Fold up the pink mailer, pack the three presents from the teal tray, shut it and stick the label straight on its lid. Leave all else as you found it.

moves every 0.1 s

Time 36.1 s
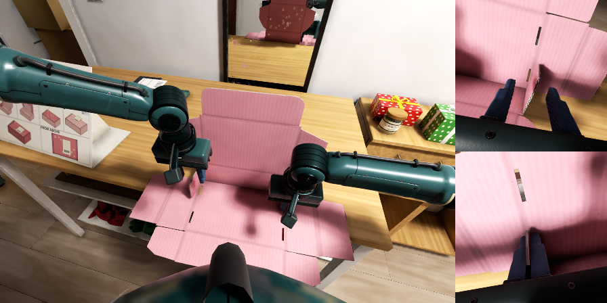C545 R535628324503599516402500517002e603566289 L473605331503599511402501520044e406521303 E500545

hold
hold
hold
hold
L500502502
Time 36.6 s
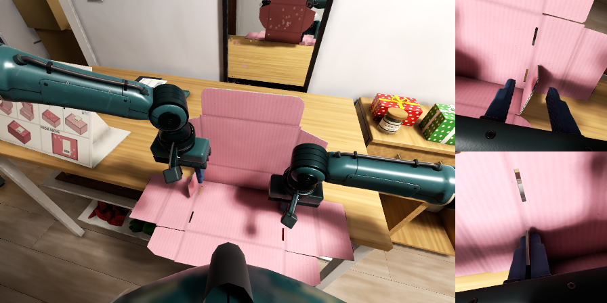C545 R535628324503599516402500517002e603566289 L472605331502599510402500519044e406521303 E500545

L500503504
hold
hold
L499514504500500500496
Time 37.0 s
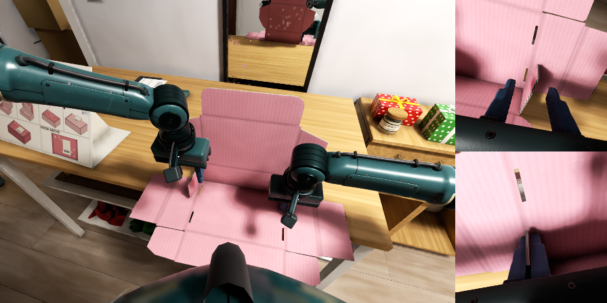C545 R535628324503599516402500517002e603566289 L472606332502599510402500519044e406522303 E500545

L498527507501500500488
L500531507e506514506
L503529505500500500488e508512506
L505526504e509513506
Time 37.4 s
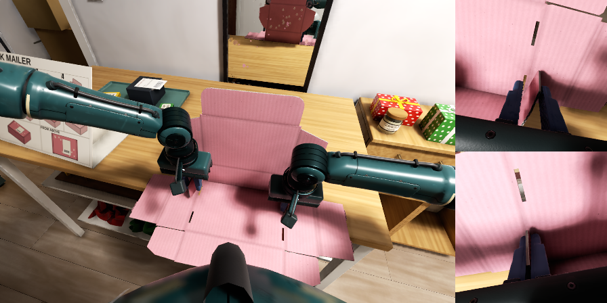C545 R535628324503599516402500517002e603566289 L472619334502599511402500519020e409528306 E500545

L506523503e510514506
L505514502e505507503
hold
hold
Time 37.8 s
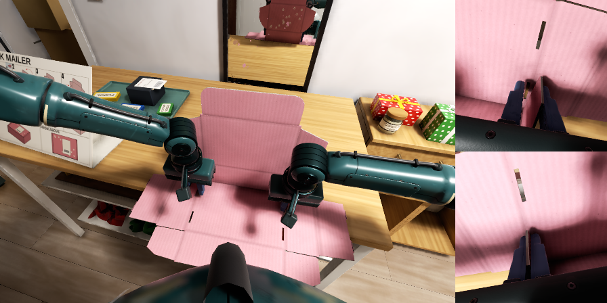C545 R535628324503599516402500517002e603566289 L474624334502599511402500519020e412531307 E500545

L500501501500500500493
hold
hold
hold
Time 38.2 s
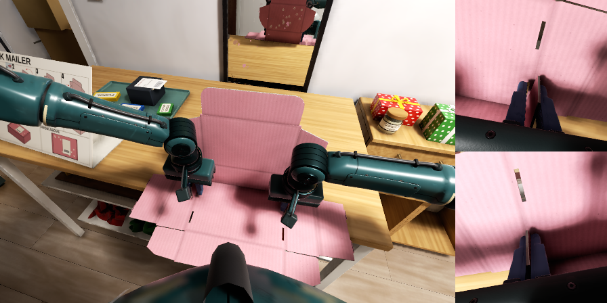C545 R535628324503599516402500517002e603566289 L474624334502599511402500519013e412531307 E500545

L500501501500500500495
hold
R501512501 L501501502499500500493
R500509501
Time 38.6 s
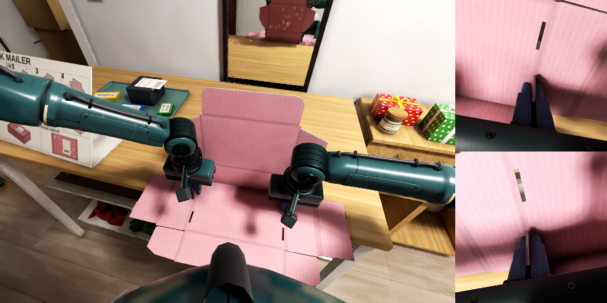C545 R535628324503599516402500518002e603566289 L474624334502599511402500519003e412531307 E500545

R500505501 L500501502
R500502501
R501499501 L501501501
R506498502500501500500 L507501504500501499500
